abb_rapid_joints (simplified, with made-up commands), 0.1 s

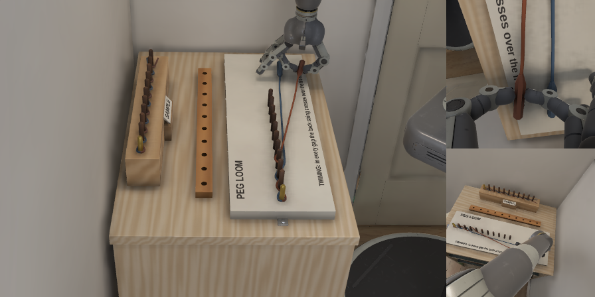R joints 4 25 8 112 -19 51 -35, 560 19 855, 1 -1 -100, 88 48 0, 12, tips 0 -20 158, 30 112 167, 0 15 160, -30 112 167. Torso joints 668. Base. Camera -327 1425 1862, 50 -60 -62, -76 -65 2
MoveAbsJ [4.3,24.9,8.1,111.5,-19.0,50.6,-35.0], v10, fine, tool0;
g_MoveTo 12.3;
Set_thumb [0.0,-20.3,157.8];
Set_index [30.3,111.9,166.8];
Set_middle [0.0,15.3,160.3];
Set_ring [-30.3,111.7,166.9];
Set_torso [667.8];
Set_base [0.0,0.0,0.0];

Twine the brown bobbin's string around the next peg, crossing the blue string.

MoveAbsJ [5.8,27.3,7.6,110.9,-18.2,48.7,-35.5], v200, fine, tool0;
g_MoveTo 0.0;
Set_thumb [0.0,-17.8,156.9];
Set_index [30.3,111.9,166.7];
Set_middle [0.0,11.4,158.1];
Set_ring [-30.3,111.8,166.8];
